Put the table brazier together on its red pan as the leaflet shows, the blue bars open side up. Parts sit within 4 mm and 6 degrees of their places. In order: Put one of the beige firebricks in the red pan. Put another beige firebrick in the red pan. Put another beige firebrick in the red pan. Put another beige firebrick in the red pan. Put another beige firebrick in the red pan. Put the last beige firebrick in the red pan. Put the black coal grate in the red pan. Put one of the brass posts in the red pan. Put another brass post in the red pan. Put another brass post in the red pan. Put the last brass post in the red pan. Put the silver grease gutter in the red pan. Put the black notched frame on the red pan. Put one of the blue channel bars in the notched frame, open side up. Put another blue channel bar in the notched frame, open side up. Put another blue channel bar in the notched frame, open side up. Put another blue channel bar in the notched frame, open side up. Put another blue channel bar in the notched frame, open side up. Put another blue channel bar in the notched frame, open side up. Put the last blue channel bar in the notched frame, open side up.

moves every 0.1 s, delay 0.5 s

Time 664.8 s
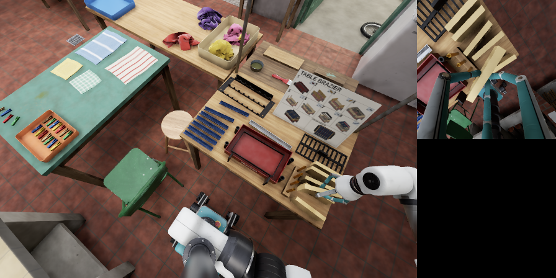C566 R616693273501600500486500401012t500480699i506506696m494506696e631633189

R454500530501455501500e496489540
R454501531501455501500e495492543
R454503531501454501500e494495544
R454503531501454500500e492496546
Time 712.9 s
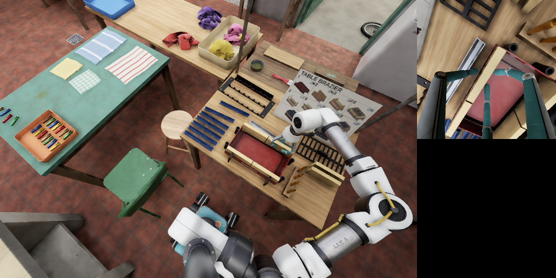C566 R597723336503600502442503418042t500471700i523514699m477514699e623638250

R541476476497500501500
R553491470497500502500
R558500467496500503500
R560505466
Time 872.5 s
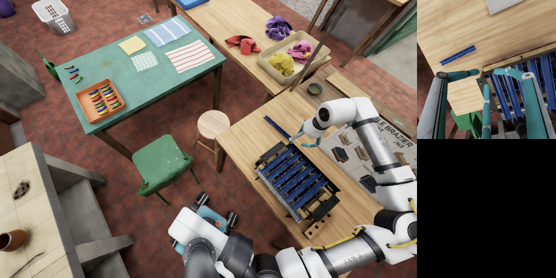C566 R606695337508599509467511406041t500473699i524514699m477513699e624629245

R493543556503522500500
R494549547503518500500
R495553530502512500500
R497553515
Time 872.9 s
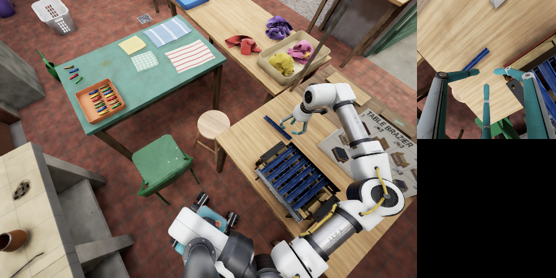C566 R605704359508599507441511420041t500473699i524514699m477513699e613634265

R499548505
R499539501
R499525500
R498513499
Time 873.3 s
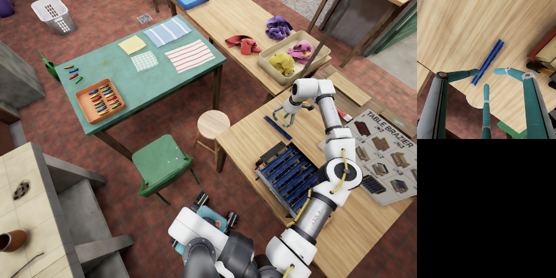C566 R603719374509599507425512435041t500473699i524514699m477513699e601644279

hold
hold
hold
hold
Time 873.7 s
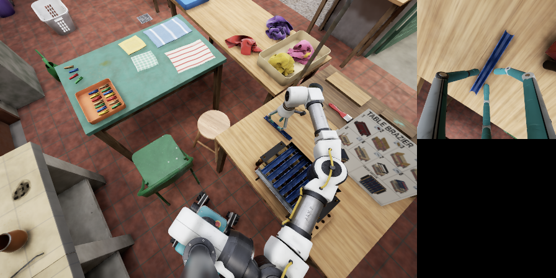C566 R603733376509599507424512437041t500473699i524514699m477513699e599651281

R499505499t500498500i501501500m499501500
R498512499500501499500
R498516499
R498516499m499500500
R499510499
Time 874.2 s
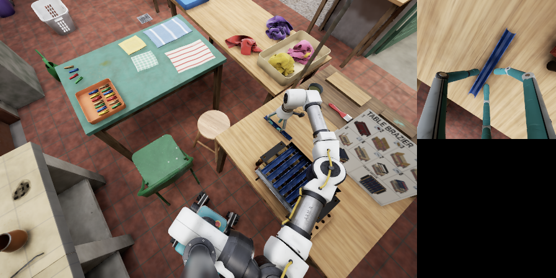C566 R603735376509599508424512437041t500473699i524514699m477513699e600652281

R499505499
hold
hold
hold
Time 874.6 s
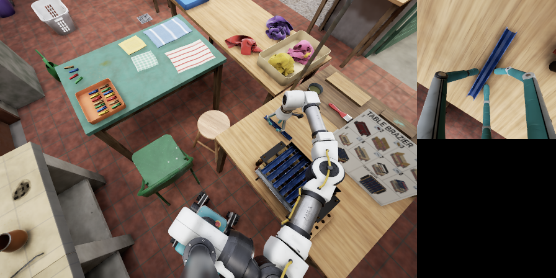C566 R603739376510599508423513437044t500471699i524514699m476514699e599654281

Rt500502500i498499500m502499500
Rt500508500i493496500m507496500
Rt500511500i490494500m510494500
Rt500507500i490494500m510494500
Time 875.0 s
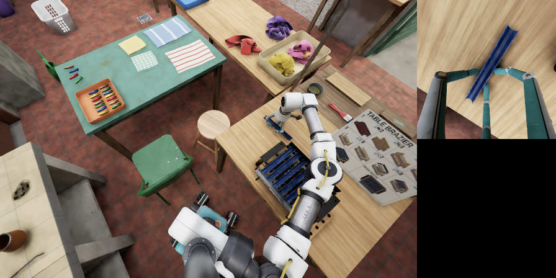C566 R603741376510599508423513437044t500471699i524514699m475514699e599655281

Rt500503498i498497498m503497498
Rt500509496i495494496m506494496
R499497499t500514495i491491495m509491495
R499486499
R498473499i493491497m507490497
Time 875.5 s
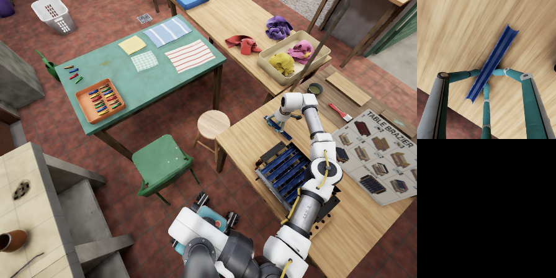C566 R603741376510599508423513437032t500476700i518512700m482512700e599655282

R498455500t500511497
R498440498501499500500i496491497m505490497e501469498
R499432491500497500500e506463490
R501429481499493499500
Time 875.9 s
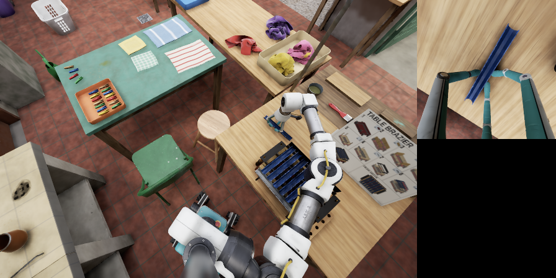C566 R603741376510599508423513437027t500477699i515511698m485511698e599655281

R502435467499488499500t500512497i497491498m504490497
R504442455498484499500
R506451444498480499500
R507458437497478499500i498491498m503490498
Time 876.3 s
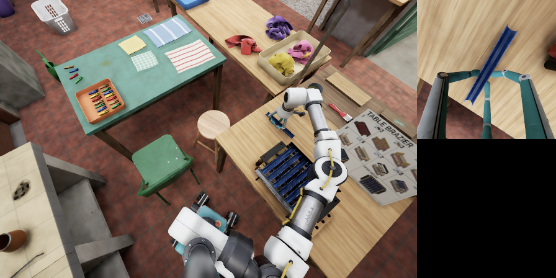C566 R603727376510599508423513437026t500476699i514510698m485510698e601646279

R507466432497476498500
R506471430497475498500
R506476428497474498500
R507480427497474498500t500513496i499490498m502489498
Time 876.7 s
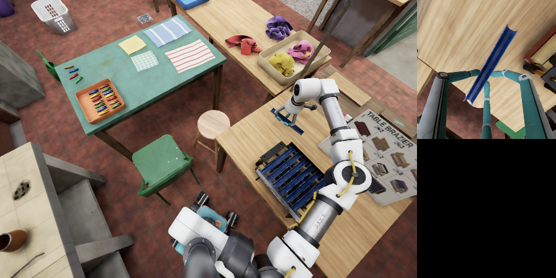C566 R605707365510599509433513427026t500476699i514510698m485510698e611634268

R507484426498474498500
R507486425498473498500e524502429
R507490425498473498500e520505428
R507492425498473497500
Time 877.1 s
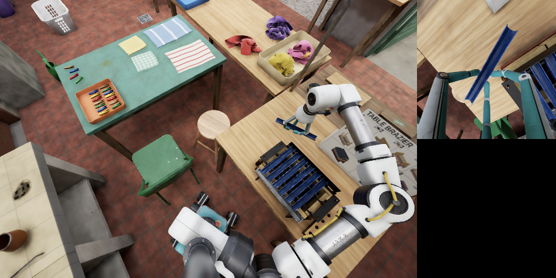C566 R607696344510599509455513412027t500476699i514509698m485510698e622628248

R507495425498473497500
R507496425498473497500
R508499425498473497500
R508502425499473497500
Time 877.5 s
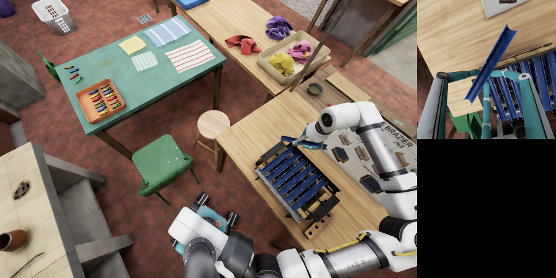C566 R610691321510599511483512402027t500475699i515509698m484509698e630628226

R508506425499474497500
R507510426499474497500
R506514433500476498500
R505518442500479498500
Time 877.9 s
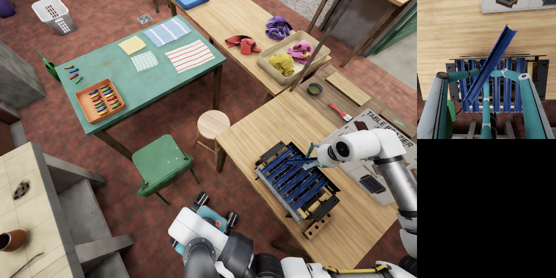C566 R612690297510599512514511402027t500475699i515509698m484509698e633633202

R503523458500485498500
R501525473499490499500
R500519486
hold
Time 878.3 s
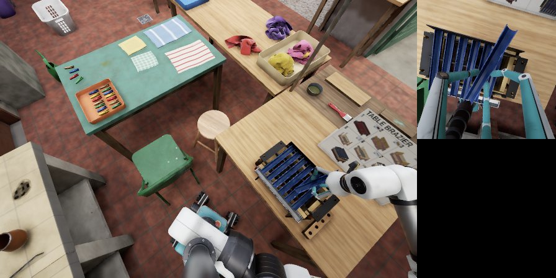C566 R615692273509598515542510410027t500475699i515509698m484509698e631644177

hold
hold
hold
R500501500499499503500
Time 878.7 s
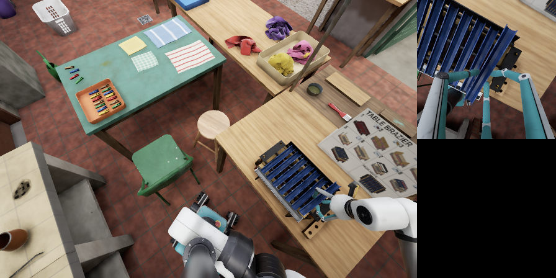C566 R616700261508598517557509418027t500475699i515509698m484509698e626651164

R502504501499499506500
R503509502
R504512503t500515496i500491499m502491498
R502513502
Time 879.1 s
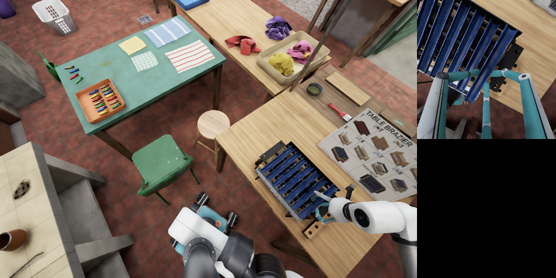C566 R617702259507598516558509419027t500475699i515509698m484509698e625652164

R501512501
R501508500500500500500
hold
R499501500
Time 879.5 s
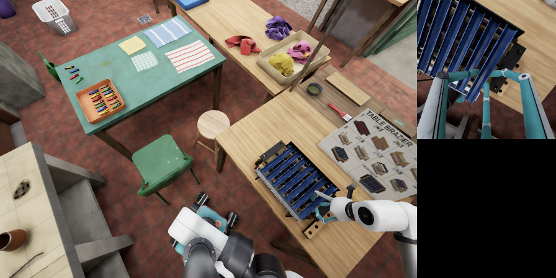C566 R617704260502599515558511419027t500475699i515509698m484509698e625652163

hold
hold
Rt500508498i499496499m501495499
Rt500500501i500501500m500500501
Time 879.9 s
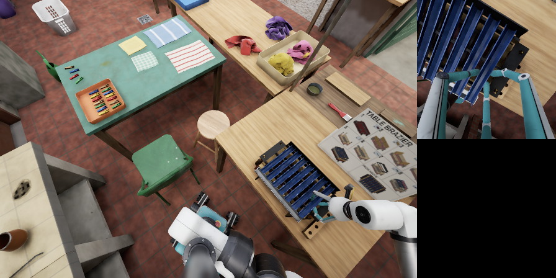C566 R618708260502599515558511419027t500475699i515509698m485509698e625653163

Rt500499500i501500500m499500500
Rt500498500i502500500m498500500
Ri502500500
Ri502500500m498500500
hold
R499498499m499500500
R499492499
